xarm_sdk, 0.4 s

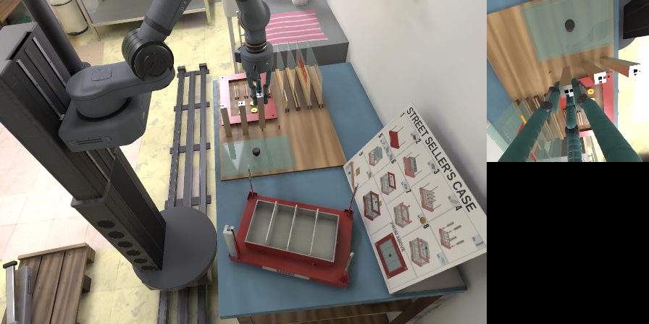R 497 162 157, 0 0 -100, -87 -50 0, 26. Base. Camera 444 -698 875, -3 63 -77, 99 -8 -10
arm.set_servo_cartesian([496.6, 161.8, 157.4, 179.8, 0.1, -60.3])
arm.set_gripper_position(170)
base.move(0.0, 0.0, 0.0)

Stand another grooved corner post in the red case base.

arm.set_servo_cartesian([519.9, 123.8, 204.2, 179.6, -0.6, -63.7])
arm.set_gripper_position(2)
